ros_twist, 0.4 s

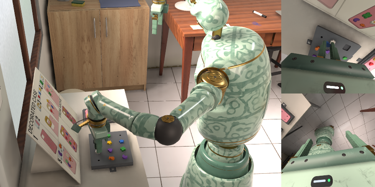R 413 -174 321, 0 0 -100, 0 -100 0, 110. L 490 442 61, 1 1 -100, 60 -80 0, 14. Base. Camera 97 1378 984, 20 -81 -55, -97 -26 3

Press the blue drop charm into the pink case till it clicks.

right_twist: {linear: {x: 0.000, y: 0.000, z: 0.000}, angular: {x: 0.00, y: 0.00, z: 0.00}}
right_gripper: {position: 0.110}
left_twist: {linear: {x: 0.079, y: -0.211, z: 0.006}, angular: {x: -0.01, y: 0.00, z: -0.62}}
left_gripper: {position: 0.000}
cmd_vel: {linear: {x: 0.000, y: 0.000}, angular: {z: 0.000}}
